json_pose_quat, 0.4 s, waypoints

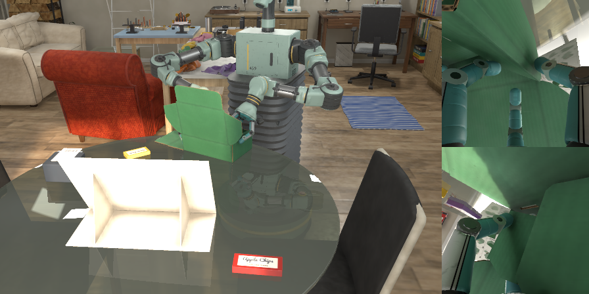R 576 -152 26, 73 6 -68, -6 100 1, 0, tips 0 -12 145, 4 3 145, -6 1 146. L 566 62 89, 60 -25 -76, 10 97 -23, 48, tips 0 36 147, 24 -16 145, -28 -16 146. Base. Camera 2006 713 762, -82 -40 -41, -44 90 -2
{"right": {"position": [0.576, -0.152, 0.026], "rotation": [0.398, -0.027, 0.917, 0.019], "gripper": 0.000, "thumb": [0.000, -0.012, 0.145], "index": [0.004, 0.003, 0.145], "middle": [-0.006, 0.001, 0.146]}, "left": {"position": [0.566, 0.062, 0.089], "rotation": [0.321, 0.011, 0.938, -0.129], "gripper": 0.048, "thumb": [0.000, 0.036, 0.147], "index": [0.024, -0.016, 0.145], "middle": [-0.028, -0.016, 0.146]}, "base": [0.000, 0.000, 0.000]}

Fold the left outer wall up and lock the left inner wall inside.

{"right": {"position": [0.573, -0.150, 0.014], "rotation": [0.381, -0.026, 0.924, 0.022], "gripper": 0.003, "thumb": [0.000, 0.001, 0.138], "index": [-0.011, -0.007, 0.133], "middle": [0.013, -0.007, 0.133]}, "left": {"position": [0.566, 0.060, 0.087], "rotation": [0.320, 0.011, 0.938, -0.131], "gripper": 0.051, "thumb": [0.000, 0.034, 0.146], "index": [0.028, -0.016, 0.146], "middle": [-0.029, -0.016, 0.147]}}
